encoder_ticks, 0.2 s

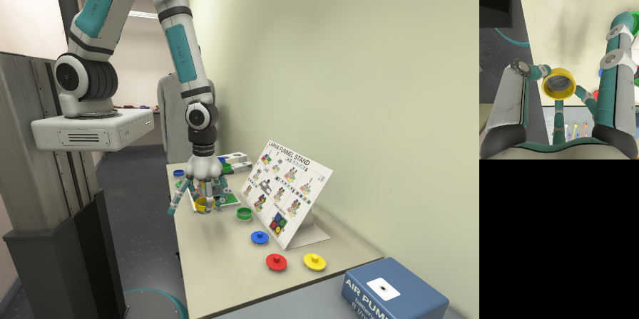R joints 18 28 137 -1 15 21, 386 -103 143, 0 0 -100, 79 -62 0, 55, tips 0 -35 146, 104 -34 137, 21 29 147, -21 29 147, -98 -32 141. Torso joints 865. Base. Camera 442 -684 473, 7 94 -32, 100 -7 2
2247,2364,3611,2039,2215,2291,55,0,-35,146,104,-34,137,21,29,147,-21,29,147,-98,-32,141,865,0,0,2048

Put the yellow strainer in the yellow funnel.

2161,2302,3648,2054,2243,2362,40,0,-31,145,105,-34,136,18,26,145,-18,25,145,-98,-32,140,865,0,0,2048
